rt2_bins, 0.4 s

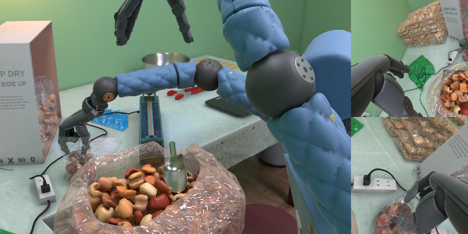R 768 -378 108, 0 0 -100, 98 -20 0, 19, tips 17 22 124, 26 70 125, 6 44 75, -13 40 67. L 494 -64 517, 0 0 -100, -100 0 0, 96, tips 17 13 122, 29 -106 123, 6 -107 125, -18 -107 121. Camera 433 668 672, 3 -92 -40, -100 -3 0

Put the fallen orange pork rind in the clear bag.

0 128 128 133 128 128 128 255 128 134 126 127 121 126 128 129 126 128 128 126 128 128 128 128 128 128 0 128 128 128 128 128 128 128 128 128 128 128 128
